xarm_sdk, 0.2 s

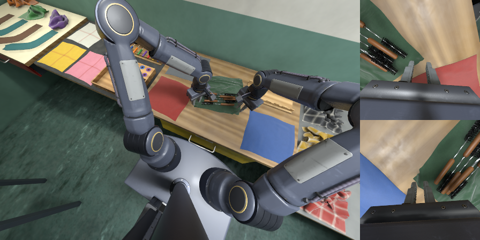R 477 -93 873, 0 0 -100, 49 87 0, 16. L 398 138 867, 0 0 -100, -87 49 0, 28. Base. Head 30 66. Camera 25 30 1464, 35 20 -92, 50 -87 0
right.set_servo_cartesian([476.6, -92.8, 873.4, 179.9, 0.0, 150.5])
right.set_gripper_position(122)
left.set_servo_cartesian([397.9, 138.4, 866.6, -179.8, 0.2, -119.6])
left.set_gripper_position(217)
base.move(0.0, 0.0, 0.0)
head.move(29.7, 66.1)

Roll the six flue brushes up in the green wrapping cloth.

right.set_servo_cartesian([476.6, -93.2, 872.8, 179.9, 0.0, 150.5])
right.set_gripper_position(215)
left.set_servo_cartesian([397.9, 138.0, 866.0, -179.8, 0.1, -119.7])
left.set_gripper_position(186)
